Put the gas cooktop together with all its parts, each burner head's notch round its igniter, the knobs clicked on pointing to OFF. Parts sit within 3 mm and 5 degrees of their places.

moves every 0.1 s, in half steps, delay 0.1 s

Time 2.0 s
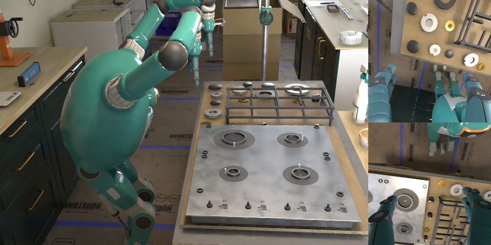C527 R505646643501600500493500600126t500425646i512574647m488574647e488603571 L525652742500600500507500400126t500575645i512426647m488426647e470606791

hold
R502508501e526532501 L503510499e518532508
R502524501499500502500e565586506 L503526499501500503500e545586517
R504538500e585620517 L504538502e558620518
R504532500e577618525 L504532502500500500500e557620511
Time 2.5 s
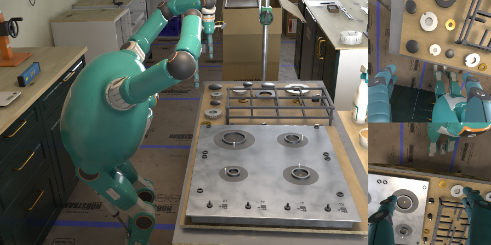C527 R506651643500600500493500600126t500425646i512574647m488574647e499618573 L525657742499600500507500400126t500575645i512426647m488426647e477622794

R497514501501500498500e560590528 L497514501e545592503
R494500499e535548521 L494498499e525546498
Re513514510 L496494498501500498500
hold
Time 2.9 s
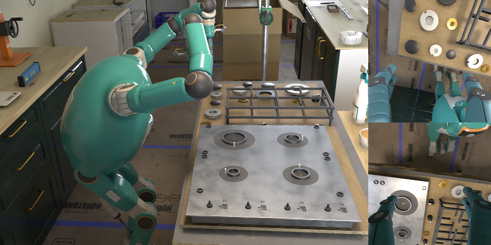C527 R505653643501600501493500600126t500425646i512574647m488574647e508631577 L525658742500600500507500400126t500575645i512426647m488426647e483634794

hold
hold
hold
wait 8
R504520511500494500500t500507500i500494500m500494500e500500500
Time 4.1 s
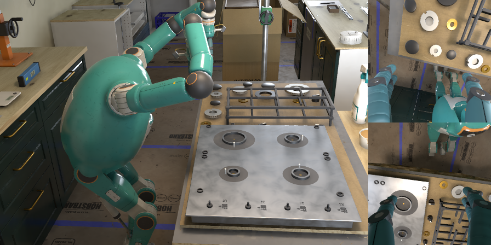C527 R505653643501600500493500600126t500425646i512574647m488574647e508631577 L525659742500600500507500400126t500575645i512426647m488426647e483634794

R510544522500486500500t500512500i500488500m500488500e500500500
R517572534500478500500t500511500i500489500m500489500e500496504
R522590543500474500500t500509499i500490499m500490499e508504511
R524602549501470498500t500507500i500489500m500489500e527530528
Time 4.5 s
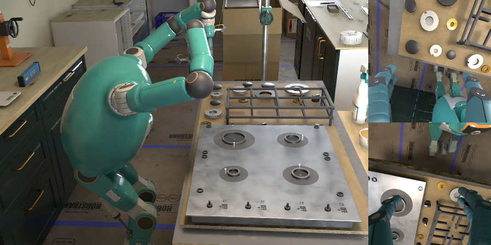C527 R508664648500600500481500598108t500437646i512562647m488562647e509631578 L525659742500600500507500400126t500575645i512426647m488426647e484634794

R523606550501470498500t500506500i500489500m500489500e538552533
R522604548500472500500t500506500i500488500m500488500e537556535
R520598542500474500500t500506499i500489497m500489497
R515576534501478498500t500507500i500489493m500489493
